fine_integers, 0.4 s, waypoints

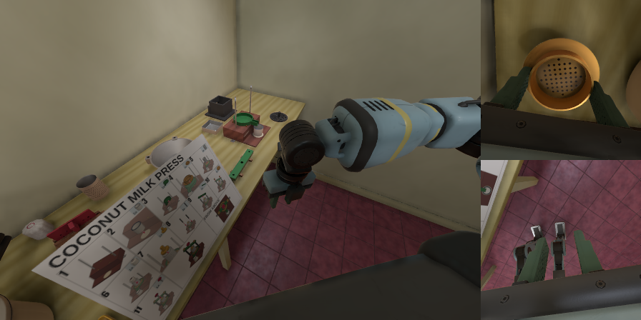R 395 -177 171, 1 0 -100, 7 -100 0, 36. L 361 702 65, 1 0 -100, -66 -75 -1, 77. Base. Head -12 45. Camera 186 -16 571, 69 -15 -71, -21 -98 0
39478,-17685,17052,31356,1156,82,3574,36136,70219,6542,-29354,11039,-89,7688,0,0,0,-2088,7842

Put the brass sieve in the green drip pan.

39451,-17689,17058,31360,1157,86,3574,38796,65041,19713,-29425,11058,-120,7100,-1,1,-1,-2063,7839
